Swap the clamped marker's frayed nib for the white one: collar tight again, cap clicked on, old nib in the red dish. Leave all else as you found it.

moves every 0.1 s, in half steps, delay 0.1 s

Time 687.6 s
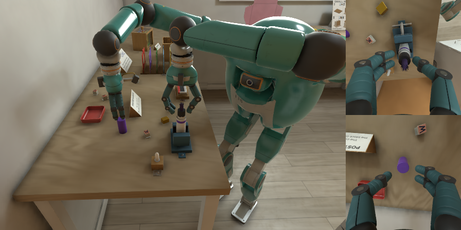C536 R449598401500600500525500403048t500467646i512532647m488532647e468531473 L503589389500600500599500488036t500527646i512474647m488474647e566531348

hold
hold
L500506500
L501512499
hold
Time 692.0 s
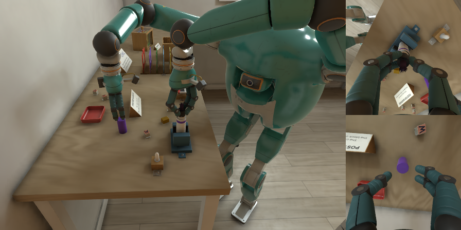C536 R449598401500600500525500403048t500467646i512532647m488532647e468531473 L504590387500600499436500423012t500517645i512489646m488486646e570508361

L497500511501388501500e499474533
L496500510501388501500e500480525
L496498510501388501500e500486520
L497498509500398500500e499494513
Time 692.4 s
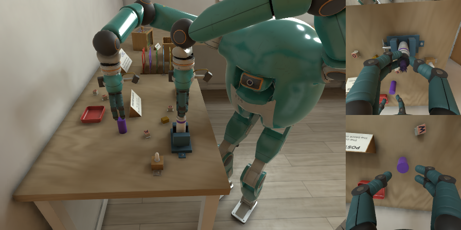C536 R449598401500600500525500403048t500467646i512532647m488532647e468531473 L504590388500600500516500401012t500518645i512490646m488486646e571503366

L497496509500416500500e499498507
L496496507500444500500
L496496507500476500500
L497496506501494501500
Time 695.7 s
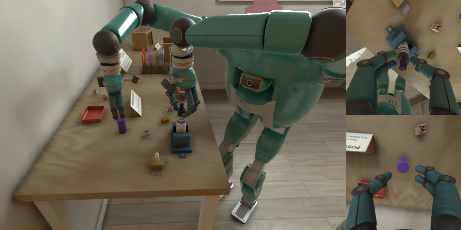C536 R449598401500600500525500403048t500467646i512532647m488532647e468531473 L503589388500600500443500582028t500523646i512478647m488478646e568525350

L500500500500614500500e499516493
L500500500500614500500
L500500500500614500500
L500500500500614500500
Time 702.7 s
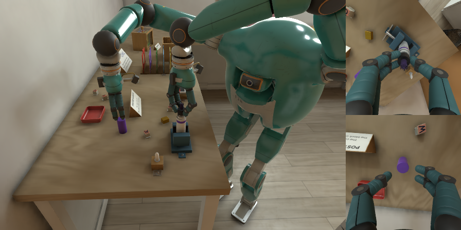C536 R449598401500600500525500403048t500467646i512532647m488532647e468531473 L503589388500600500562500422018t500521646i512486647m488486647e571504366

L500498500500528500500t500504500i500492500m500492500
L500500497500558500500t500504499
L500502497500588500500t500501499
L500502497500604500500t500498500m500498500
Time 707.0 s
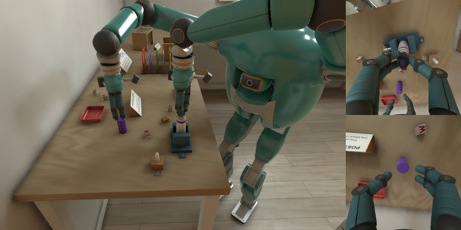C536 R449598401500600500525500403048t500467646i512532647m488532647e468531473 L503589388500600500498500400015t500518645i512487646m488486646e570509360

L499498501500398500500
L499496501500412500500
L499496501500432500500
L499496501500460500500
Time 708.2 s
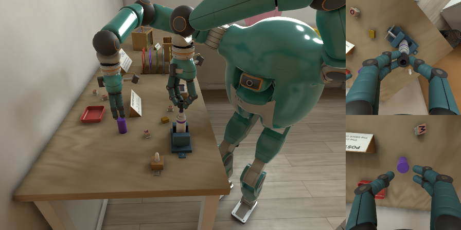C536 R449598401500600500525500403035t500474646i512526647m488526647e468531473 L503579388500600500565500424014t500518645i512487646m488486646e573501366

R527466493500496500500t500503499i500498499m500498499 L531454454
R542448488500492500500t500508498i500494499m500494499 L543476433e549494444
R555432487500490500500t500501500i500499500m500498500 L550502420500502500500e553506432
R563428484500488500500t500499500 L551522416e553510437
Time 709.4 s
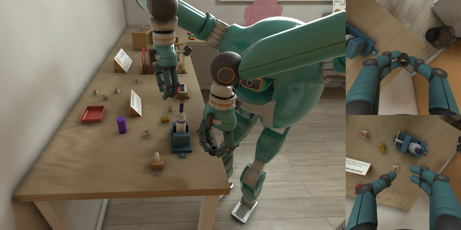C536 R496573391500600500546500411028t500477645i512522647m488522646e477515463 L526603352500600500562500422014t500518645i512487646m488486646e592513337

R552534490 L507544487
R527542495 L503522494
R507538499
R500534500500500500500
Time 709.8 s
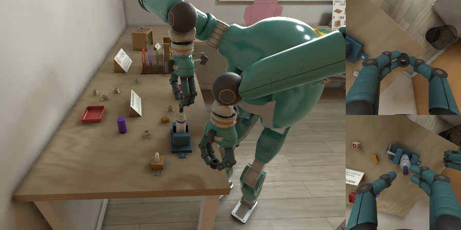C536 R503581389500600500546500411028t500477645i512522647m488522646e477517459 L526609350500600500562500422014t500518645i512487646m488486646e592516336

R500528500
R500516500
hold
hold
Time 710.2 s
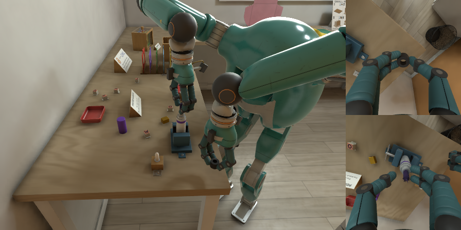C536 R503585389500600500546500411028t500477645i512522647m488522646e476519458 L527609350500600500562500422014t500518645i512487646m488486646e592515336

hold
Rt500504500i500495500m500495500
hold
Rt500504500i500495500
Rt500504500i500495500m500495500
Rt500504500i500495500m500495500
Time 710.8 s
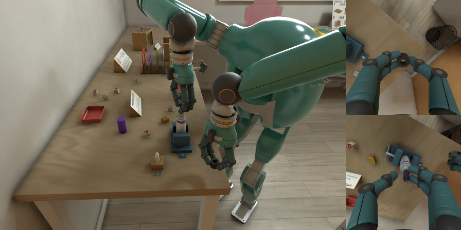C536 R503585389500600500546500411019t500481645i512517647m488517646e476519458 L527609350500600500562500422014t500518645i512487646m488486646e592515336

Rt500504500i500495500m500495500
Rt500504500i500495500m500495500
Rt500504500i500495500m500495500
Rt500504500i500495500m500495500
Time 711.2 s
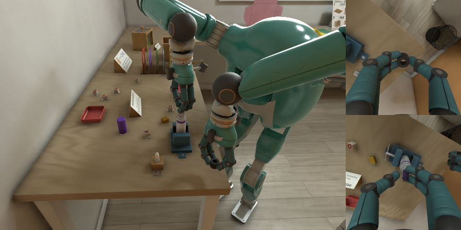C536 R503585389500600500546500411009t500485645i512512647m488512647e476519458 L526609350500600500562500422014t500518645i512487646m488486646e592515336

Rt500504501i500494500m500499500
Rt500504501i500494500
Rt500505500m500501499
R499492501t500501500i500497499m500498500
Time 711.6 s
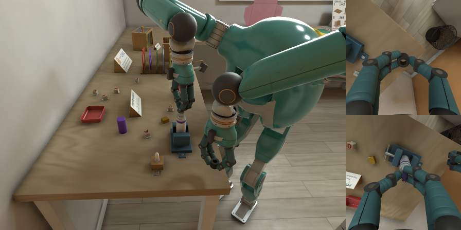C536 R503585389500600500546500411003t500490646i512508648m488511647e476519458 L527609350500600500562500422014t500518645i512487646m488486646e592515336

R499478501t500504498i500495498m500495499
R494464503t500506496i500493496m500492497e507480510
R486460506i500494497m500493497
R463468515t500506497m500494498
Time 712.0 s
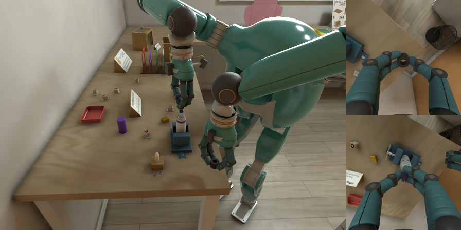C536 R502579389500600500546500411000t500491645i512506647m488509647e477516460 L526609350500600500562500422014t500518645i512487646m488486646e592515336

R431486528499500501500t500505499m500496499
R407500538499500504500
R401508541497502509500e482512558
R401510541494502511500e486510560
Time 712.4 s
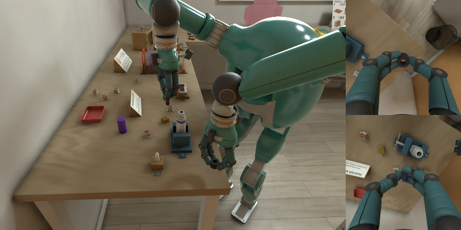C536 R486577396498600499546500411000t500490646i512505647m488509647e473518471 L526609350500600500562500422014t500518645i512487646m488486646e592515336

R401508541496502513500e488512558
R403510542494504514500e489516554
R403510539493504516500e492516554
R403512542493502516500e495516551
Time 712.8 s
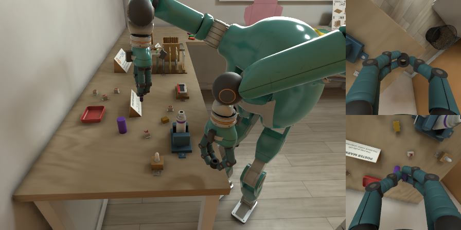C536 R465579405489599495544500410000t500491646i512505647m488509647e471521484 L526609350500600500562500422014t500518645i512487646m488486646e592515336

R403510542493502516500e496516547
R403510542493504516500e498516545
R401512541493504516500e499516541
R403510539493502516500
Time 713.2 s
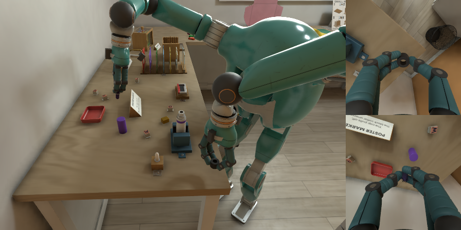C536 R443581414478597490542500409000t500491646i512505647m488509647e470525494 L526609350500600500562500422014t500518645i512487646m488486646e592515336

R401510541494502514500
R404516541493502513500
R407528538494502511500
R421546532496502510500
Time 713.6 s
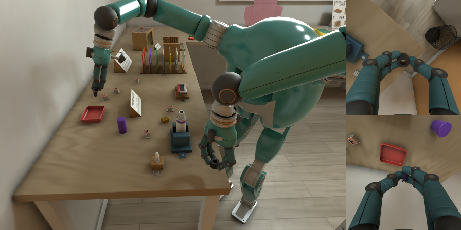C536 R422584423468594486540500409000t500491646i512505647m488509647e470530499 L527609350500600500562500422014t500518645i512487646m488486646e592515336

R448570522497502506500e496518504
R473574513499502504500t500506497i500495498m500495498
R492558503
R500538500
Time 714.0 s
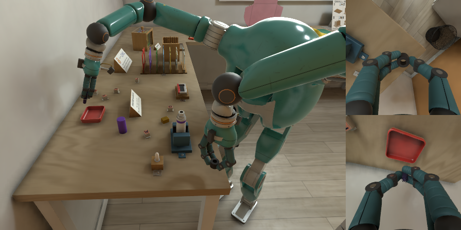C536 R411598427464592485539500408000t500491646i512505647m488509647e469534499 L526609350500600500562500422014t500518645i512487646m488486646e592516336

Rt500505498
hold
R501500499
hold
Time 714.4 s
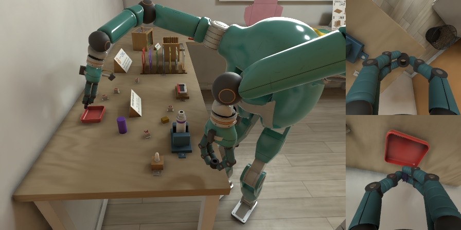C536 R411601427464592485539500408000t500491646i512505647m488509647e469534499 L526609350500600500562500422014t500518645i512487646m488486646e592516336

R503508500
R506520503
R506530503
R504534501
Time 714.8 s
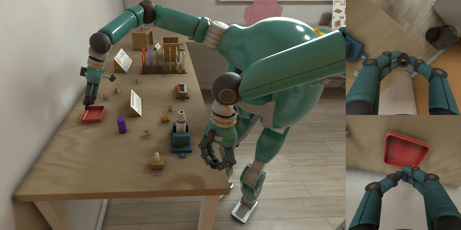C536 R412604427464592485539500408000t500491646i512505647m488509647e468535499 L527609350500600500562500422014t500518645i512487646m488486646e592516336

R503530500
R500524500
R500516500499498499500
hold
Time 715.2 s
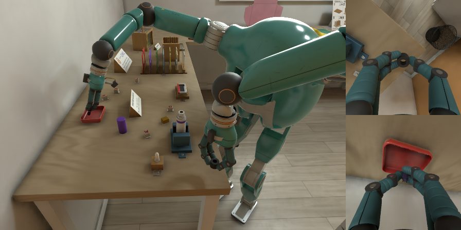C536 R412610427464592485539500408000t500491646i512505647m488509647e468537499 L527609350500600500562500422014t500518645i512487646m488486646e592516336

R499500501500500500500
hold
R500500500
Ri500502500
hold
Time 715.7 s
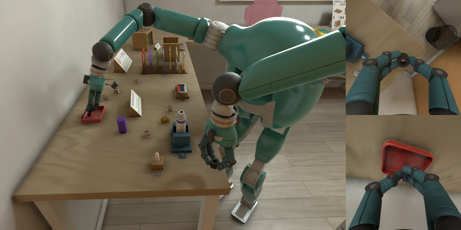C536 R412611427464592485540500408000t500491646i512506647m488509647e468537499 L526609350500600500562500422014t500518645i512487646m488486646e592516336

Ri500505502
Ri500505502
Ri500505502
Ri500506501
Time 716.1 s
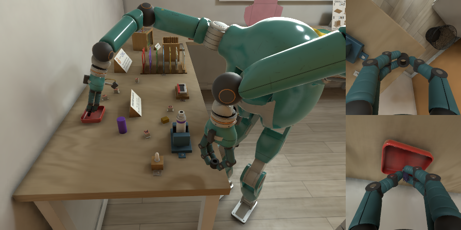C536 R412611427464592485540500408001t500492645i512511648m488510647e468537499 L527609350500600500562500422014t500518645i512487646m488486646e592516336

Ri500506501
Ri500506501
Ri500506501
hold
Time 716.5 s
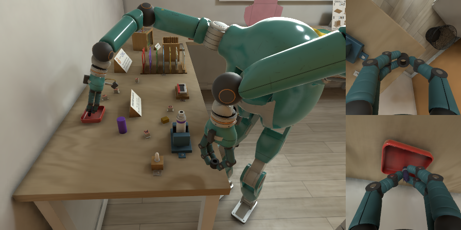C536 R412611427464592485540500408004t500492645i512517650m488510647e468537499 L527609350500600500562500422014t500518645i512487646m488486646e592516336

hold
Ri500502499
Ri500506501
hold
Ri500506501
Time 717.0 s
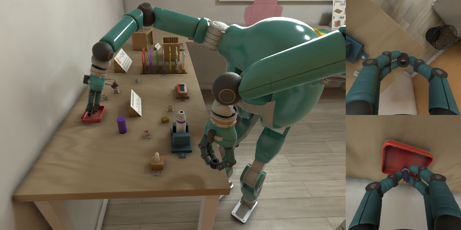C536 R412611427464592485540500408007t500492645i512523650m488510647e468537499 L527609350500600500562500422014t500518645i512487646m488486646e592516336

Ri500506501
Ri500506501
Ri500506501
Ri500506500
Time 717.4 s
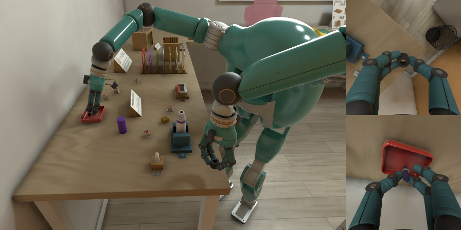C536 R412611427464592485540500408010t500492645i512530652m488510647e468537499 L527609350500600500562500422014t500518645i512487646m488486646e592516336

hold
hold
Rt500502499m500497499
Rt500499500i500498500m500499500
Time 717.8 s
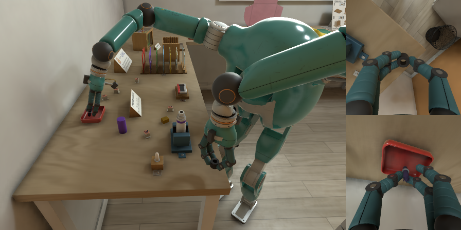C536 R412611427464592485540500408013t500492645i512534651m488510647e468537499 L527609350500600500562500422014t500518645i512487646m488486646e592516336

Rt500498500i500499500m500502500 Lt500483492i500512495m500512496
R500496500t500497500i500501500m500503500
R500476500t500496500i500504500m500504500
R501452499t500491500i500503498m500508500
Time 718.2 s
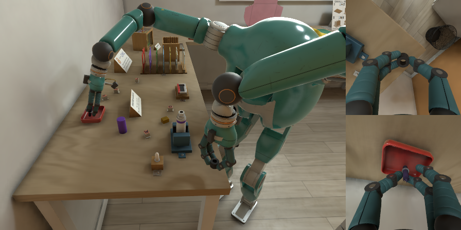C536 R412610427464592485540500408016t500490645i512534651m488512647e468537499 L526609350500600500562500422014t500517644i512487647m488485647e592516336

R508428491501500499500t500488500i500497497m500510500e507474501
R520416480503498497500i500491496e506472491
R542432457503498494500i500489497e503472475
R566460438504500490500i500491498
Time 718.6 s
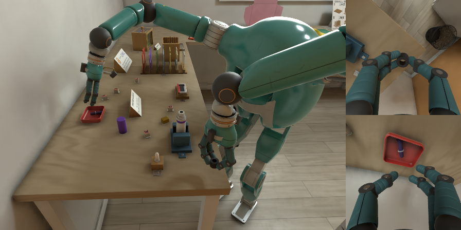C536 R416594424466593485540500408030t500478645i512530648m488521647e469531498 L527609351500600500562500422014t500517644i512486647m488485647e592515336

R576480428506500489500i500494499
R578492426507498487500
R580496424508498486500
R578500426508498486500e503488425
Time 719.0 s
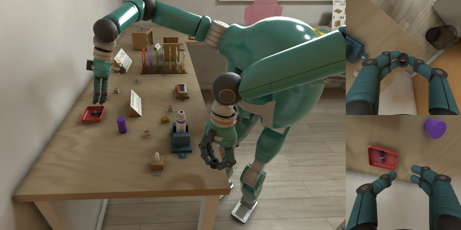C536 R432590408474596489541501409029t500477645i512523647m488522647e468529484 L527609350500600500562500422014t500517644i512486647m488485647e592515336

R578500426506498486500e506490425
R578500426506498486500e509494425 Lt500485494i500514495m500514495
R578500426506498486500e513496421
R578500426506496486500e518498419
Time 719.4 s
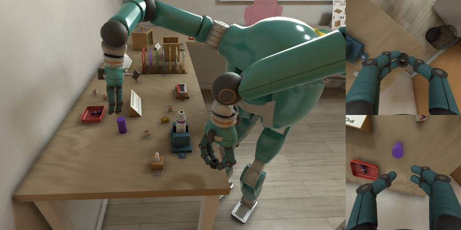C536 R450590392485599494543501410028t500477645i512523647m488522647e470527467 L526609351500600500562500422014t500517644i512486647m488485647e592515336

R577500427506496486500
R578500426506498486500
R578504426506500489500
R577506427504498490500e537504422
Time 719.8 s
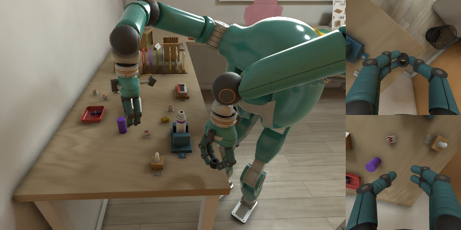C536 R468590376495600498544501410028t500477645i512523647m488522647e476529449 L526609351500600500562500422014t500517645i512487647m488485647e592515336

R576514431501498493500
R567524437501500496500
R543534459
R522536480
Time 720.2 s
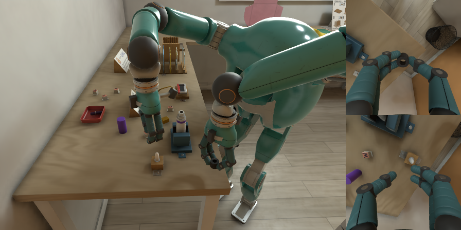C536 R483595362500600501545501411028t500477645i512523647m488522647e483532435 L527609350500600500562500422014t500517645i512487647m488485647e592516336

R507522493
R501508499
R500500500
hold
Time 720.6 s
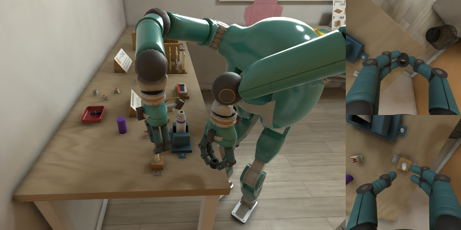C536 R485598360500600500545500411028t500477645i512523647m488522647e483533434 L527609350500600500562500422014t500517645i512487647m488485647e592515336

R500502500
R497518503
R497534506
R497542506
R499544501
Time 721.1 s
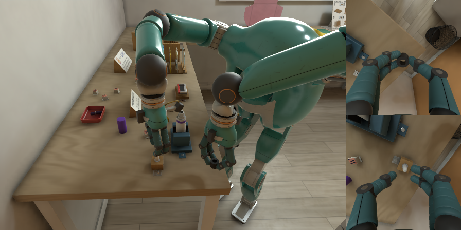C536 R484603361500600500545500411028t500477645i512523647m488522647e482536435 L527609350500600500562500422014t500517645i512487647m488485647e592516336

R500536500e499512499
R500526500e500508497
R500512500e500502500
hold
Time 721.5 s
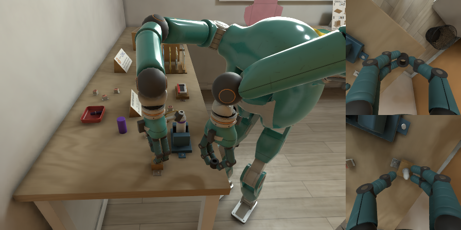C536 R484610361500600500545500411028t500477645i512523647m488522647e482539434 L527609350500600500562500422014t500517645i512487647m488485647e592516336

hold
hold
Rt500504500i500495499m500494499
Ri500495499
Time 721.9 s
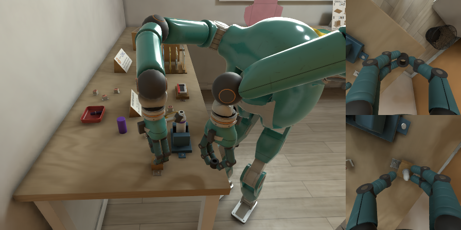C536 R484610361500600500545500411028t500477645i512523647m488522647e482538434 L527609350500600500562500422014t500517645i512487647m488485647e592516336

Rt500504500i500495500m500494499
Rt500504500i500496500m500495500
Rt500504500i500496500m500496500
Rt500504500i500495500m500496500
